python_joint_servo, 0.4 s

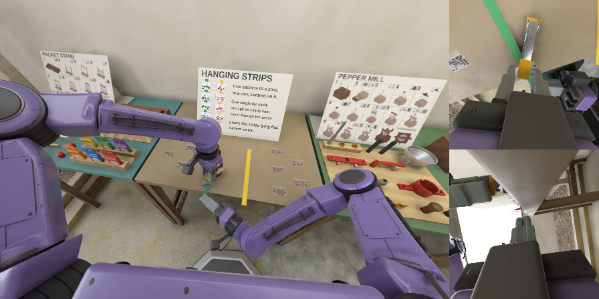R joints 76 24 50 127 -76 78 6, 340 95 763, 59 81 0, 0 0 -100, 2. L joints 126 27 55 114 -40 -80 51, 413 85 815, -5 4 -100, -66 -75 0, 32. Torso joints 595. Base. Camera 127 5 1307, 64 4 -76, 7 -100 0
right.servo_j([1.330, 0.419, 0.865, 2.211, -1.319, 1.367, 0.109])
right.gripper.move(0.002)
left.servo_j([2.203, 0.472, 0.962, 1.983, -0.693, -1.401, 0.897])
left.gripper.move(0.032)
torso.move(0.595)
base.move(0.000, 0.000, 0.000)

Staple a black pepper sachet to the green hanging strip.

right.servo_j([1.332, 0.420, 0.867, 2.214, -1.316, 1.366, 0.107])
right.gripper.move(0.000)
left.servo_j([2.276, 0.448, 1.023, 1.880, -0.518, -1.547, 0.879])
torso.move(0.594)
